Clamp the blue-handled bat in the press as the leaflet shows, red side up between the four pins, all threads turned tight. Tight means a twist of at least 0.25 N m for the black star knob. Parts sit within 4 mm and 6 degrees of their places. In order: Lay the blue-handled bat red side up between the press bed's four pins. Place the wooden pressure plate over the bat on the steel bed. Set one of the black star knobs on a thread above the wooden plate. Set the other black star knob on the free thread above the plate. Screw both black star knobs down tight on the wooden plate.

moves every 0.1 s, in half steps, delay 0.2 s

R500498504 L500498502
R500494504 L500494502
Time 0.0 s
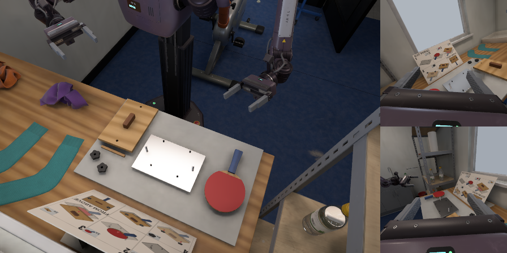C558 R414639414569507428428504431110e363657537 L546657373422507438446540574110e588590462

R500484502e500484500 L500482504e500484500
R500468502e500466500 L498466504e500468498
R498454504e500458500 L498454504e500456500
R500446504e498456496 L500446504e498452504
R500448504e498456496 L500448502e498452504
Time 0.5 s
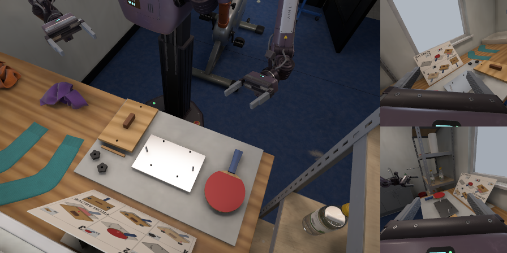C558 R414634414569507428428504431110e363653537 L546652373422507438446540574110e588586463

R500456504e500458500 L500456502e500458498
R500460502e500458500 L500458502e500460498
R500458502e500458500 L500458504e500460500
R498458502e500458500 L500458504e500460500
R498458504e500458500 L500458504e500460498
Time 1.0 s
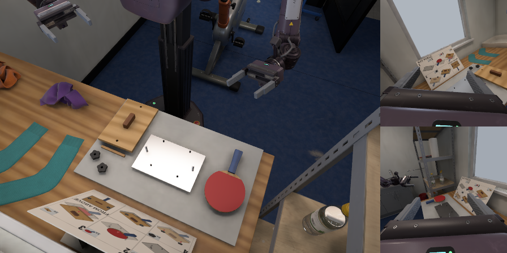C558 R414621414569507428428504431110e363642536 L546639373422507438446540574110e587573463

R500464504e502460502 L500464502e502464496
R500476504e504468504 L498476502e504474494
hold
hold
hold
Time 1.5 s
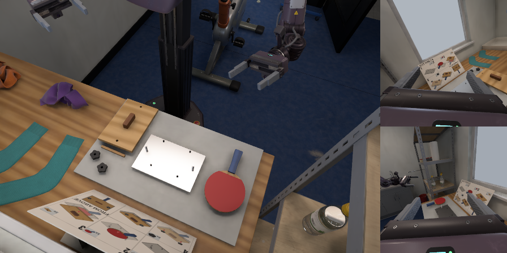C558 R414612414569507428428504431110e363631537 L546630373422507438446539574110e588563462

L500496504
R500498504
B500501500
B499507501
B497515503
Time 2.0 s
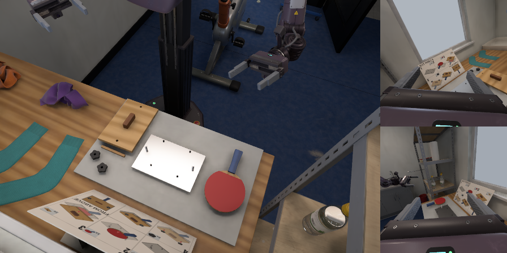C558 R414613414569507428428504431110e363631537 L546630373422507438446540574110e588563462

B496524504
B495533505
B494540506
B492546508
B491551509
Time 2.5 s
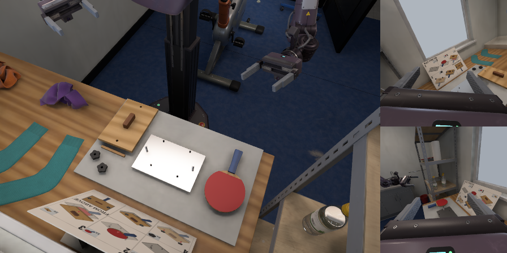C558 R426613410570507429429504430110e372631532 L558630370422507437445540573110e597563460

B491555509
B491557509
B491557509
B491557509
B491555509
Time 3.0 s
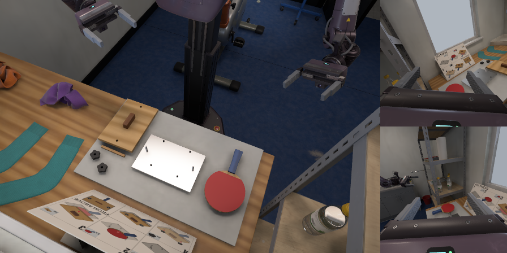C558 R458613398573507432431504427110e398631519 L591630363425507435442540571110e626563455

B491552509
B492547508
B493541506
B495533505
B496525504
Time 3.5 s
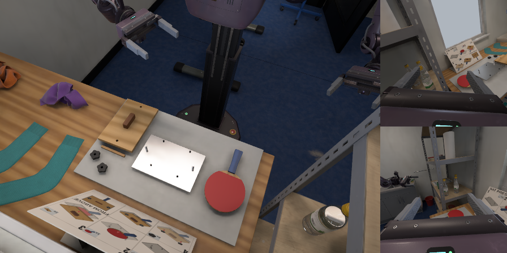C558 R489612388575507434434503425110e426631507 L624631358427507432440539569110e655563450

B498517503
B499508502
hold
hold
hold
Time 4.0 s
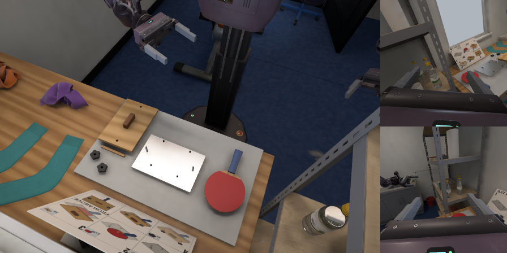C558 R500613384576507435435504424110e437630502 L634631356427507432439539569110e667563448

hold
hold
hold
hold
hold
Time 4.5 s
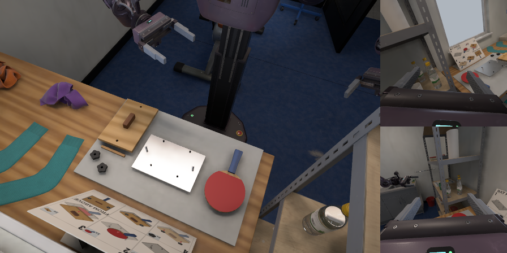C558 R499613385576507435435504424110e437631502 L634630356427507432439540569110e667563449

hold
R494506503500502500500 L496506503500500500486
R488514500502506500500 L491516505502498500471
R480526499504510501500 L485528506504496501500
R470540498506512503493 L477542507506494501460
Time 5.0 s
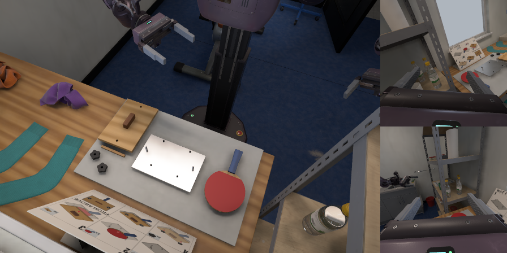C558 R498614385575507434434504425110e437631502 L633632356428507431439539569110e668564448

R460554497508518503500 L469558508508492501460
R450568495510524503471 L462572509510490501467
R444578497512526504500 L457582508512490502500
R440586498512528504460 L453588508514490500500
R439590500511530506465 L447586507514488500500
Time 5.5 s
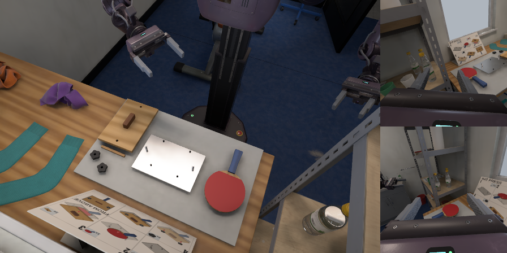C558 R488628383563514423422507438100e441631510 L625647357433511427434534567060e670568441

R443592505513532506476 L439580502514488502500e506554422
R445590507514532504500 L432572497516488502500e496552395
R446590509514532504500 L428568493516486500500e483558385
R448590511513532506500 L421562488516486500500e475566396
R452588516513532506500 L415556485518486502500e469568415
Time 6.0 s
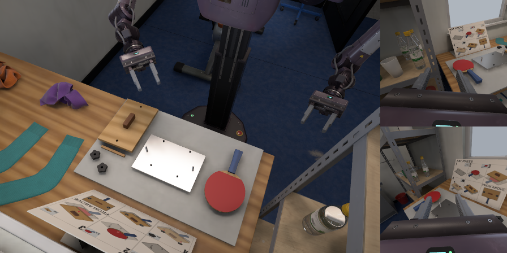C558 R472653383538526411407510464055e449633520 L609669357441521422426524563060e672582421

R455584518514532504500 L413552485518484502500e464570435
R459580521514534504500 L414552483516484502500e467572447
R461576523513534506500 L413554485518484502500
R463570523513532506500 L412550480518486502500
R463566523514532504500e548524504 L412550480518486500500
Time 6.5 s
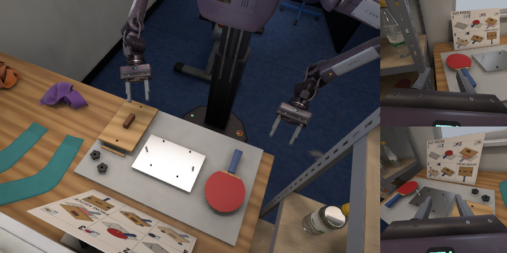C558 R460677387508539408400508495055e461637525 L586685352451533419417513555060e663602398

R465562524514532504500e550526501 L414552483516486500500
R467554524513530506500 L419548483516486502500
R471544524511528506500 L427542486514488502500
R477536521510522503500 L441534490512490502500
R484528518508518503500 L454526494510492501500
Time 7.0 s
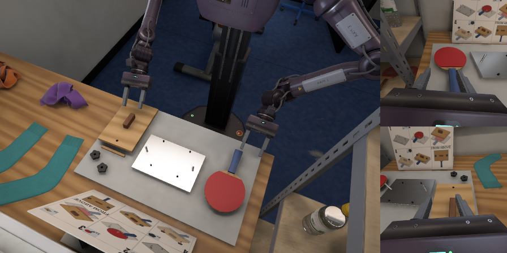C558 R450694393480550416403503524055e473643527 L562699347461545419410503544060e648621388

R488518513504512503500 L470518496506496499500
R493510507502508500500 L482510498504498499500
R497504504 L492504499502498500500
R500500502
hold
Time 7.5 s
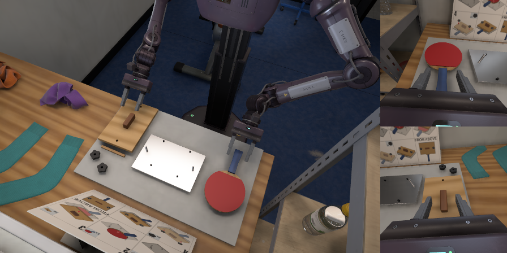C558 R446700397469554422407500537055e479646526 L553705345466550420408501540060e638628385

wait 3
R502498502 L501496504
hold
hold
R500498502 L500500502
hold
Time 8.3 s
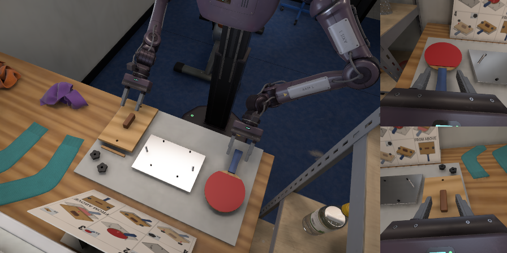C558 R446700397469554422407500537055e479646526 L553705345466550420408500540060e638628385

hold
L500506498
L499514494e491502495
L496526487e483508494
L492538481e480512495
L493544479
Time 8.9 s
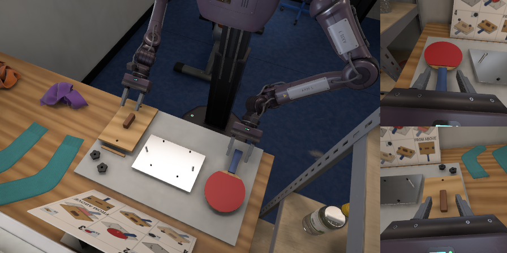C558 R446700397469554422407500537055e479646526 L552707345466550420408500540060e637629384

L495544479
L494536485
L497526490
L499516494
L498508498
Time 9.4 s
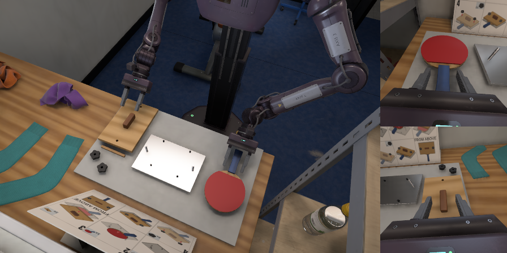C558 R446700397469554422407500537055e479645526 L550718339466550420408500539060e631633384

R502498502 L498502500
hold
hold
hold
hold
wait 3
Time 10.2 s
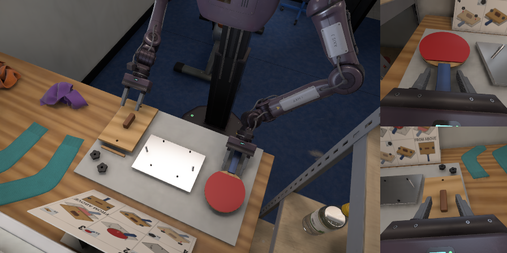C558 R446700397469554422407500537055e479645526 L550721338466550420408500540060e630635384

L500498500500500500460
L500498500500500500460
L502500500500500502460
hold
L502498502500500500460
L500498502500500500460
L500498502500500500469
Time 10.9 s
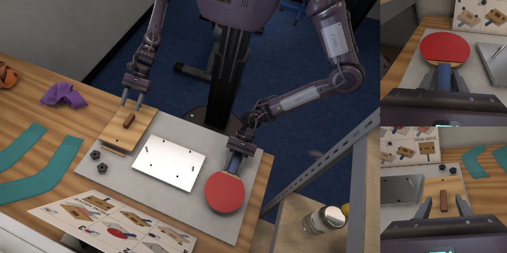C558 R446700397469554422407500537055e479645526 L550721337466550421408500540034e630634384

hold
L500496502
L500490502
L498478502
L496466503
L489454509
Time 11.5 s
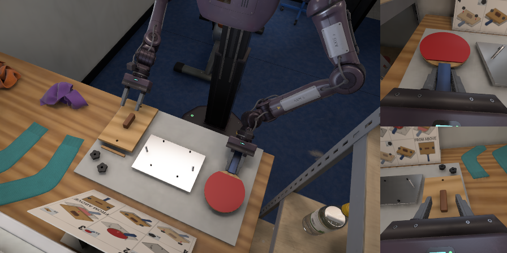C558 R446700397469554422407500537055e479645526 L550720338466551421408500539030e631634384

L482444514
L469440520
L458442527
L445450537e465512487
L434462544e445524487
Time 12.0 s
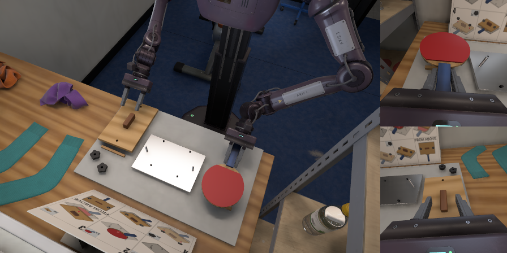C558 R446700397469554422407500537055e479645526 L546707340466551421408500539030e633630383

L423474548e428536493
L417488552e415544501
L416496556e406544508
L416498556
L421502552
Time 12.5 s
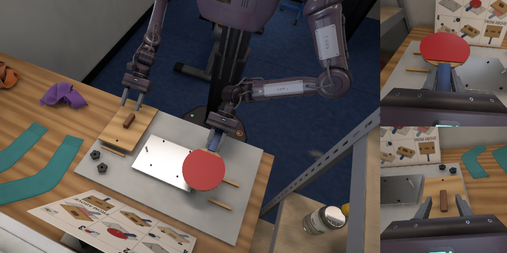C558 R446700397469554422407500537055e479645526 L527699352466551421408500539030e618638381

L429510547
L440518541
L451526534
L466534526
L478538517
